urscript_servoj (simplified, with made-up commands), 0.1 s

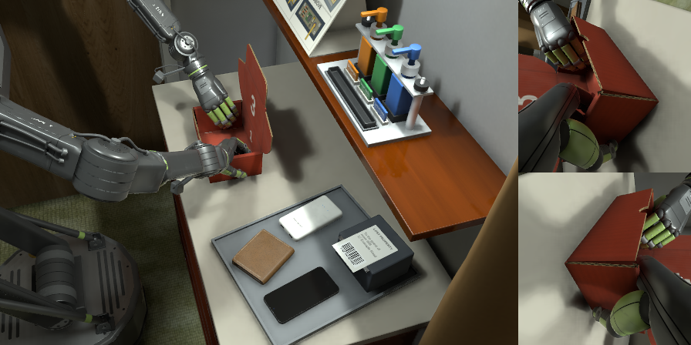R joints 77 40 -117 80 -42 5 69, 582 -160 820, 63 -2 -78, 0 100 -2, 3, tips 15 36 123, 19 55 125, 4 55 124, -13 54 122, -27 54 109. L joints 88 18 -134 71 2 9 53, 585 41 826, 48 -3 -88, 4 100 -2, 25, tips 14 -29 123, 20 -69 125, 4 -69 124, -13 -68 121, -28 -70 109. Torso joints 465. Base. Camera 351 -1050 1781, 21 66 -72, 96 -29 1
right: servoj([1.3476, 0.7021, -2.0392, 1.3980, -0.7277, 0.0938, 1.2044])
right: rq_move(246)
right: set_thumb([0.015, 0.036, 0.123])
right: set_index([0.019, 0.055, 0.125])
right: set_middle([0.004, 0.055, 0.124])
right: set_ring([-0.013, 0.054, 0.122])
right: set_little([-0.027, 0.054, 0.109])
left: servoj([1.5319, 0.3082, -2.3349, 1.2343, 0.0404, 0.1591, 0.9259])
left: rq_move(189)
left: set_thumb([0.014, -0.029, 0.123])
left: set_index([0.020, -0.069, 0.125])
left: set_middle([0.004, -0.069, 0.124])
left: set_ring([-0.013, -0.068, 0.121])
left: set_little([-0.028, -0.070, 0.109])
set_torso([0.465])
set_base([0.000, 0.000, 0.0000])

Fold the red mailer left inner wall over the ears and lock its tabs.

right: servoj([1.2995, 0.7187, -1.9762, 1.3908, -0.7393, 0.1152, 1.1667])
right: rq_move(254)
right: set_thumb([0.018, 0.067, 0.107])
right: set_index([0.020, 0.035, 0.116])
right: set_middle([0.005, 0.049, 0.121])
right: set_ring([-0.012, 0.051, 0.121])
right: set_little([-0.026, 0.051, 0.109])
left: servoj([1.5019, 0.3345, -2.2959, 1.2294, 0.0305, 0.1737, 0.8974])
left: rq_move(231)
left: set_thumb([0.017, -0.041, 0.120])
left: set_index([0.020, -0.060, 0.123])
left: set_middle([0.004, -0.066, 0.124])
left: set_ring([-0.013, -0.066, 0.121])
left: set_little([-0.028, -0.068, 0.109])
set_base([0.000, 0.000, -0.0002])
